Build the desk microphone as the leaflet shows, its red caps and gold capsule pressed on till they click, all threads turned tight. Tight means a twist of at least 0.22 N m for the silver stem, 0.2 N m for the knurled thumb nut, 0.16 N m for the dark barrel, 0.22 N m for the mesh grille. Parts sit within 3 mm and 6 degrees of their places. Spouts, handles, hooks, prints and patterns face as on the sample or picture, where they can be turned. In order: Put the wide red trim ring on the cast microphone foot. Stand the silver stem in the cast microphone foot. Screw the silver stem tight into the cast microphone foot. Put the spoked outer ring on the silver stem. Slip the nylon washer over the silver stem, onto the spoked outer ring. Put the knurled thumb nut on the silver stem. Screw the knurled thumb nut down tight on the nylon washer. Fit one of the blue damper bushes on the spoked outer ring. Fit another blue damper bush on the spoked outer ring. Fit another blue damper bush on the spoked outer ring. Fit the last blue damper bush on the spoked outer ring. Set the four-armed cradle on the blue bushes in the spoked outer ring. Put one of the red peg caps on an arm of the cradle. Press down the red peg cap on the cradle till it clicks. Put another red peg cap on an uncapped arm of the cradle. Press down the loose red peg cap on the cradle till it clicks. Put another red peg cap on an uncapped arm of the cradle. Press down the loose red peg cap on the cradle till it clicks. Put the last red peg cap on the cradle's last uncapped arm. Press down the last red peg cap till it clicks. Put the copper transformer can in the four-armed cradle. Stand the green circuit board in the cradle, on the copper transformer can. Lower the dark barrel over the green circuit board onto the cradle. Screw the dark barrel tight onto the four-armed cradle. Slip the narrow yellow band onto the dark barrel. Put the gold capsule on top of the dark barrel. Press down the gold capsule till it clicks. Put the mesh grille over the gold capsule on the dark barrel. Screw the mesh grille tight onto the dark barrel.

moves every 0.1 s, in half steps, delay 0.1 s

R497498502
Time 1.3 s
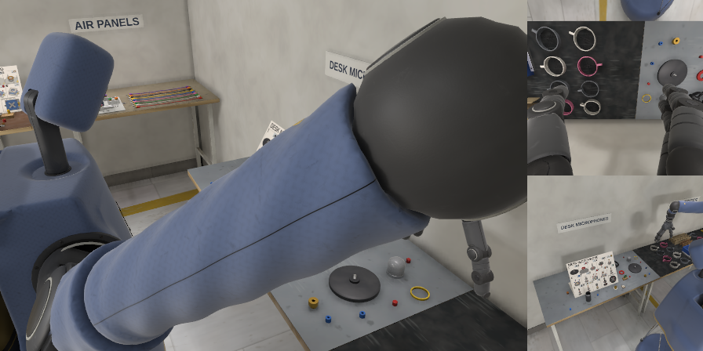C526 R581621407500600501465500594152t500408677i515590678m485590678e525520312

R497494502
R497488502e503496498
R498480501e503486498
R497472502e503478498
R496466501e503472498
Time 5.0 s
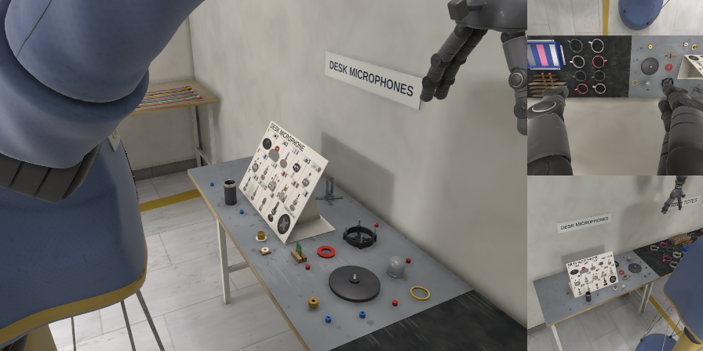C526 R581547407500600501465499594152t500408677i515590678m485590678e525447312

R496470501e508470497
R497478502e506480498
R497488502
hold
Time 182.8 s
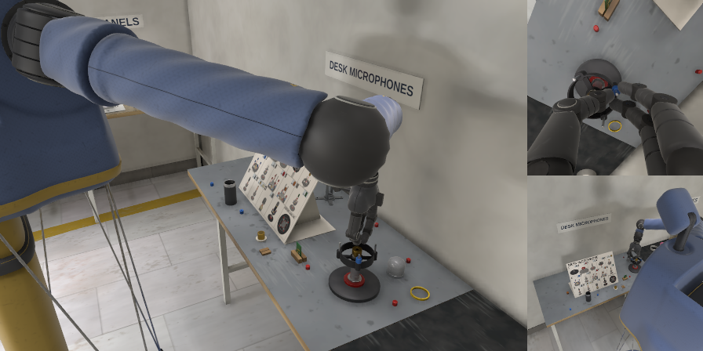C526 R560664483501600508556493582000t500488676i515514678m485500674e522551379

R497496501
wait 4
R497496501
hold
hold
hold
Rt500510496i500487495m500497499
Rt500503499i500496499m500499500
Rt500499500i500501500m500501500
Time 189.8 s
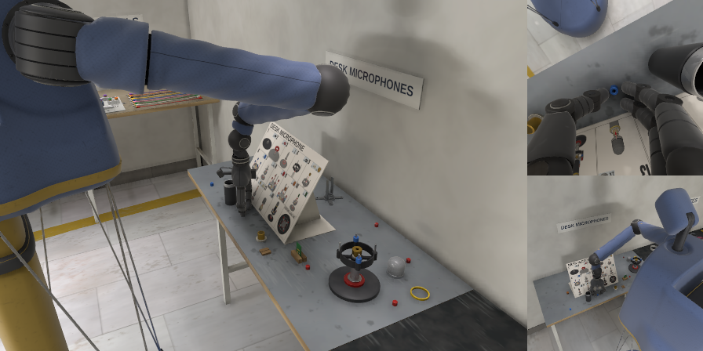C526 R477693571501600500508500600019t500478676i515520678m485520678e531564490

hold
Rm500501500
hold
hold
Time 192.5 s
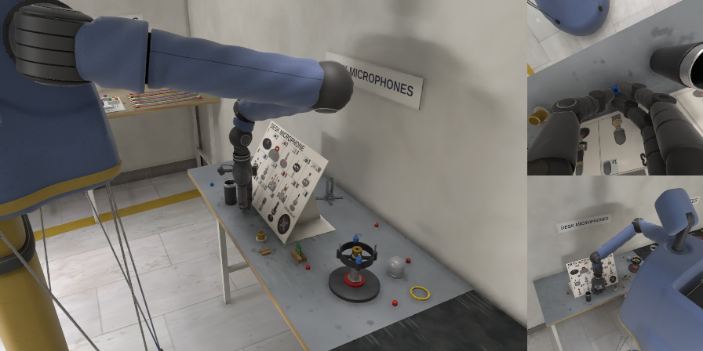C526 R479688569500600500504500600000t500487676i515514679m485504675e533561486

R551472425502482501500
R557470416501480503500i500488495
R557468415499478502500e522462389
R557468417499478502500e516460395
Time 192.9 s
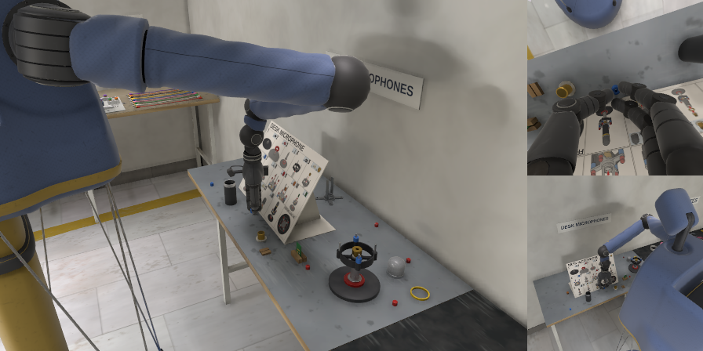C526 R489682554500600501491499600000t500487676i515514679m485504675e539555467

R558468419500478500500e513456392
R557470417500478500500
R557468415499478502500
R559468415499478502500
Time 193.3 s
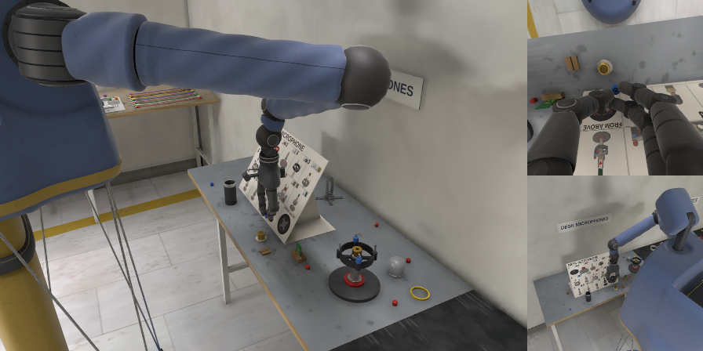C526 R502676536499600502474498597000t500487676i515514679m485504675e541546445

R560468418501478503500e490466390
R557468417501478503500e485464396
R557468417500478500500e481468395
R557468417500478500500e478470400
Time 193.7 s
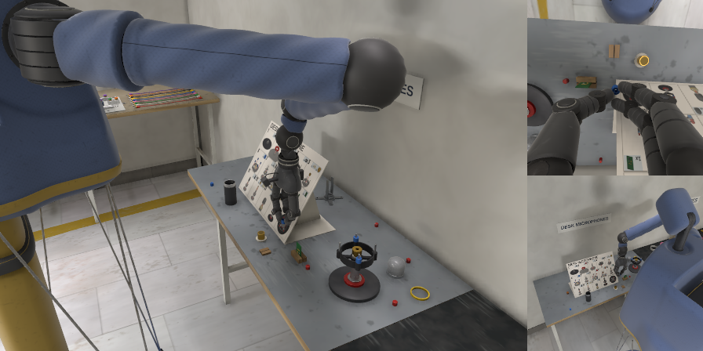C526 R515670518497600503459496591000t500487676i515514679m485504675e539539421

R560468418499478502500
R562468419499478502500
R565468422500478500500
R568468427500478500500t500507498i500487495e470478425
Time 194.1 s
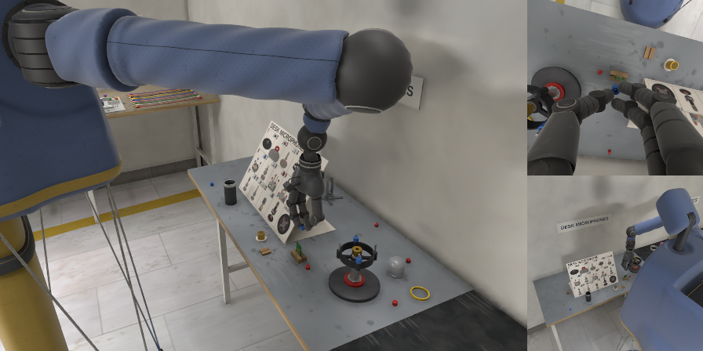C526 R528664500496600502445496583000t500487676i515514679m485504675e534533401

R574468434499480502500e477480442
R582468441499480502500e481480454
R586470447497478501500
R590470452498478499500
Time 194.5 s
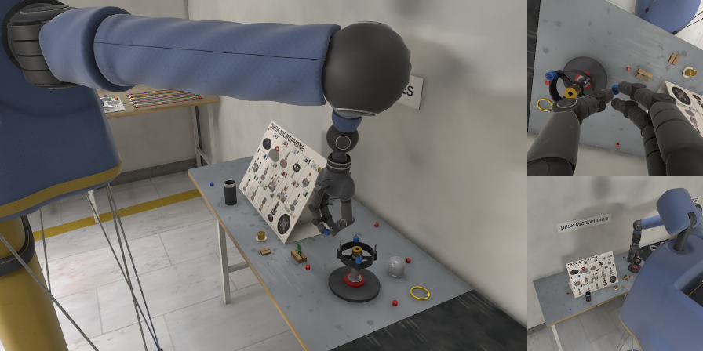C526 R544658486494600502433494574000t500486677i515513679m485504675e528529387

R587472460498480499500
R579474465500482500500
R565480473500484500500e503486510
R553490479498486499500e507488511
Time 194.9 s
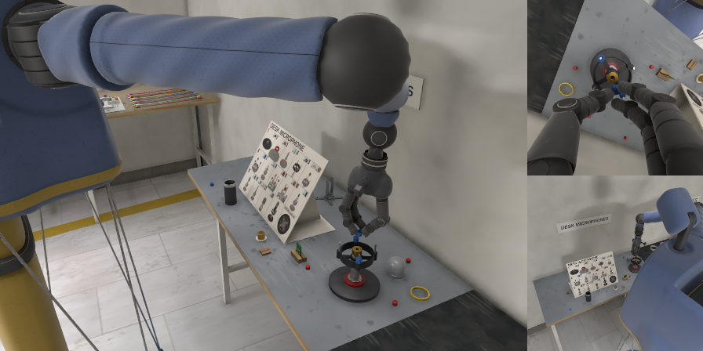C526 R562652476493600501422493563000t500486677i515513679m485504675e527526384

R534504489498490499500e508504514
R515520493498494499500e507514511
R503522497e505510508
R498514499
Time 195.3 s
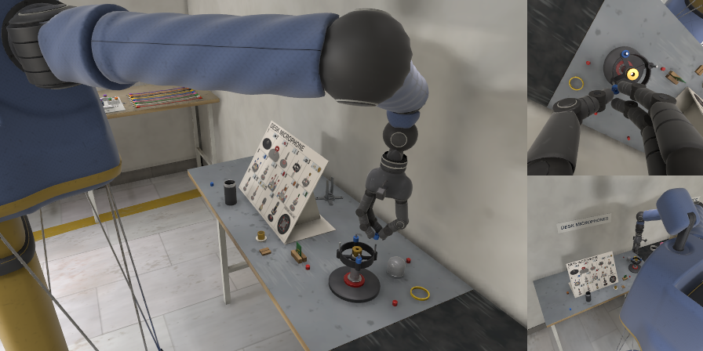C526 R571654473492600500418493556000t500486677i515513679m485504675e528526386

R496506500
hold
R497498501
hold
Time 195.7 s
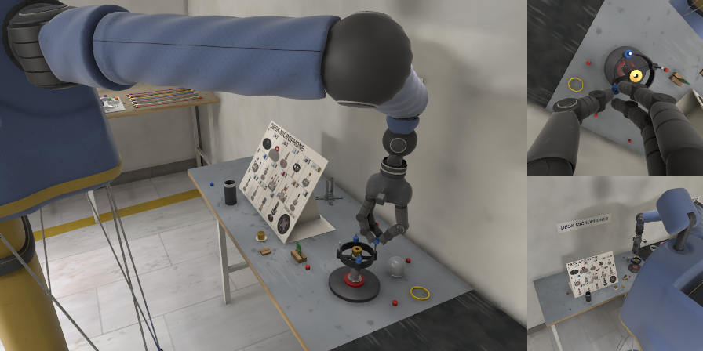C526 R571656473492600500418494556000t500486677i515513679m485504675e528526387

hold
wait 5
R495500502
R495504502
R495506502
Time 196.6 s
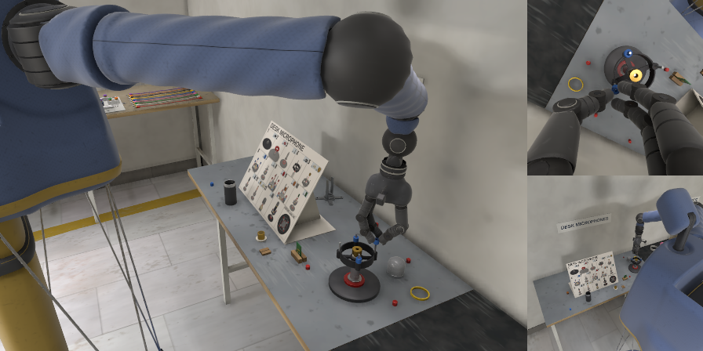C526 R571657473492600500418494556000t500486677i515513679m485504675e528526387

R496506500
R496506500
R496506500
hold
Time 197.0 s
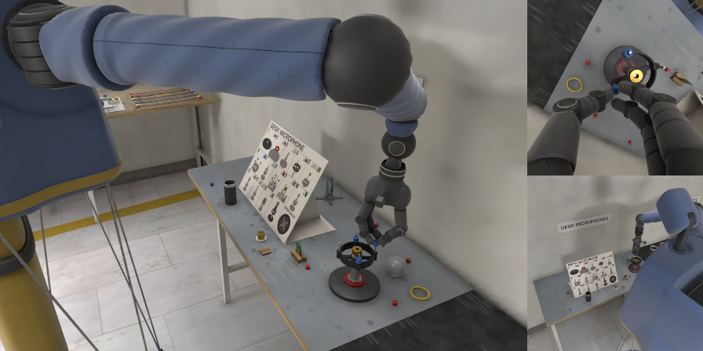C526 R571658473492600500418494556000t500486677i515513679m485504675e528527388

R497496501
hold
hold
R496496500
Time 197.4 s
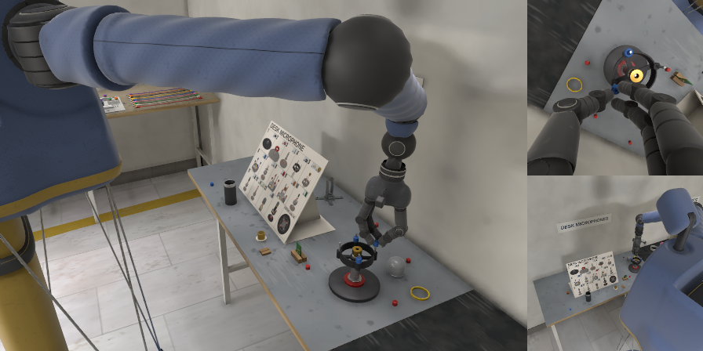C526 R571658473492600500418494556000t500486677i515513679m485504675e529527388

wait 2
R496500500t500509496i500486494m500498500
R496506500t500514494i500482492m500494498
R496510499
R498514499t500514494i500481492m500495498
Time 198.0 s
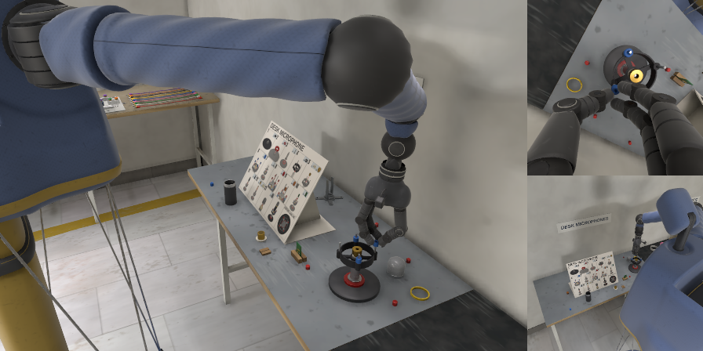C526 R570659473492600500418494556000t500487676i515513678m485502675e529527388

R497516501
R497516501
R496516500
R496514500
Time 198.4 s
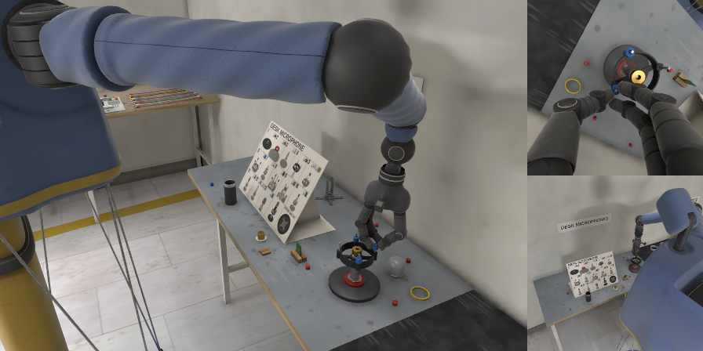C526 R571662473492600500418494556000t500487676i515513678m485500674e529529389

R497512501
R497508501
hold
R496502499
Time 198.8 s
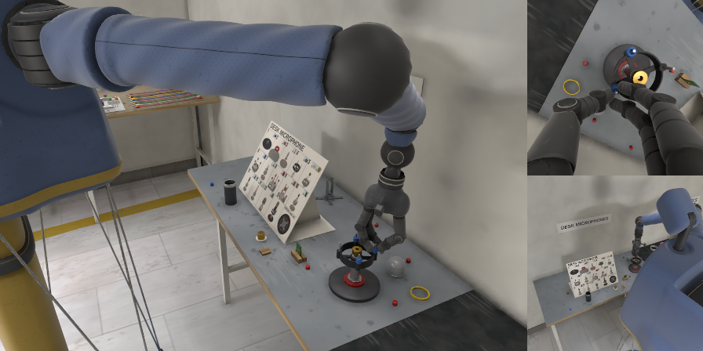C526 R571664473492600500418494556000t500487676i515513678m485500674e529530389

hold
hold
R497496501
hold
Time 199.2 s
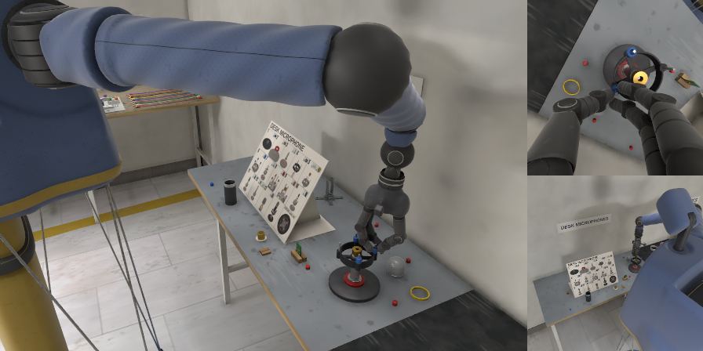C526 R571664473492600500418494556000t500487676i515513678m485500674e529530389

hold
hold
hold
R497496501
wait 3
Rt500510496i500485494m500498499
Rt500503499i500495498m500499500
Rt500499500i500501500m500501500
Rt500498500i500502500m500502500
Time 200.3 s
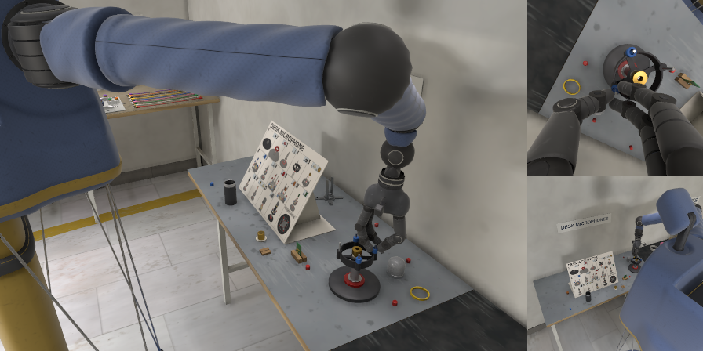C526 R571664473492600500418494556000t500487676i515514679m485500674e529530389

Rt500497500i500503500m500504500
Rt500496499i500504499m500505500
Rt500495500m500511502
Rt500498500i500501499m500511503
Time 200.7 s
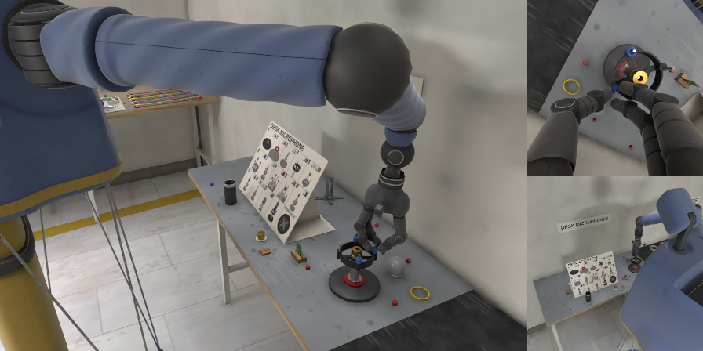C526 R571664473492600500418494556005t500483676i515517679m485504674e529530389

Rt500497501i500502500m500513503
R496486500t500497500i500502500m500509502
R496474500m500506501
R494454504
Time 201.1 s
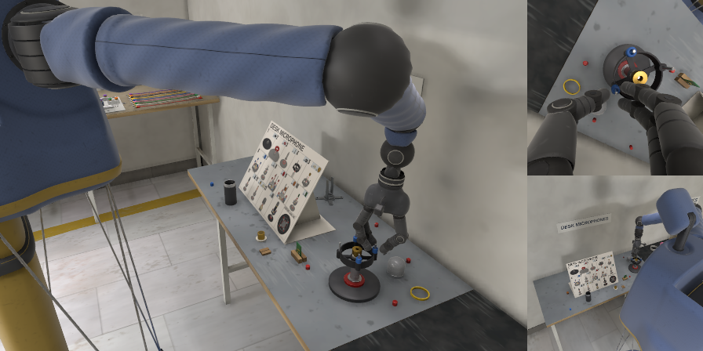C526 R570663473492600500418494556016t500479677i515519678m485517677e529529389

R489436511501500498500
R478418526
R463414542e503470510
R447430561m500501500e511472523
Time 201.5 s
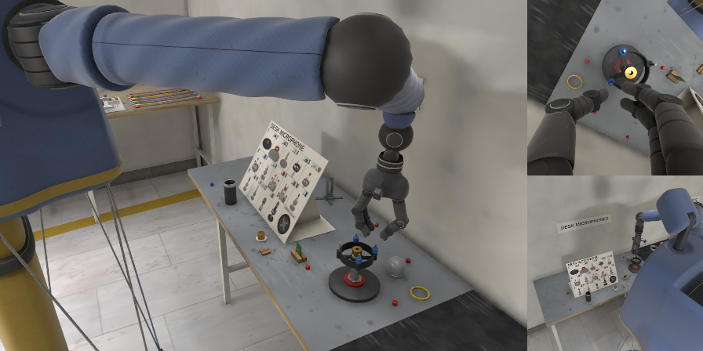C526 R569651476494600501418494556020t500478676i515520678m485520678e528526386

R435452576498500499500e518482539
R429480582e522496551
R428498584e525504558
R426510584500500500500e525508565
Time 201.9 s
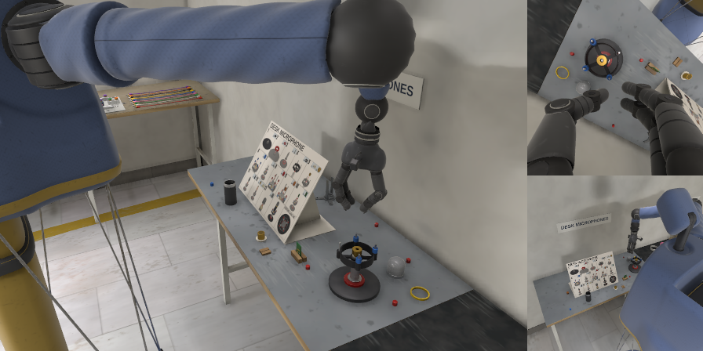C526 R556641490495600500418496556020t500478676i515520678m485520678e531521393

R426510584e524504567
R426514584
R428512584
R426514584501500498500
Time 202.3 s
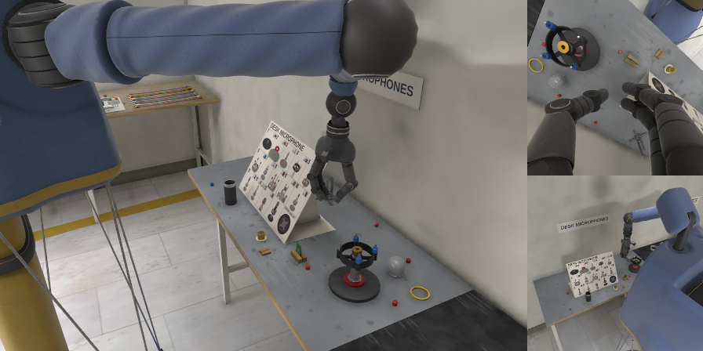C526 R542644508495600500418496556020t500478676i515520678m485521678e536522408

R428512584e519512580
R428512584e517510587
R428512584e514512588
R426512584e510514593
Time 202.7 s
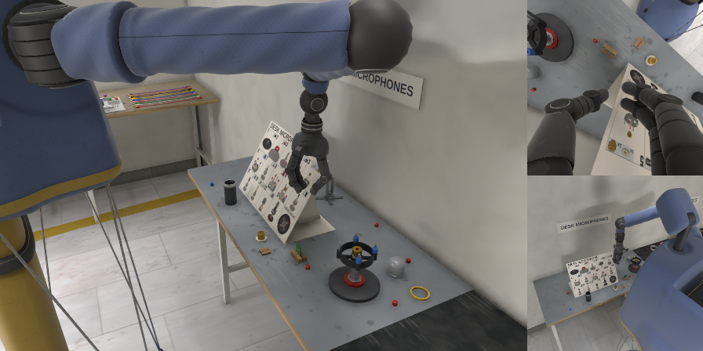C526 R527647526496600500418497556020t500478676i515520678m485521678e540524426

R426512584501500498500
R427512586
R428514584
R428512584e498518597
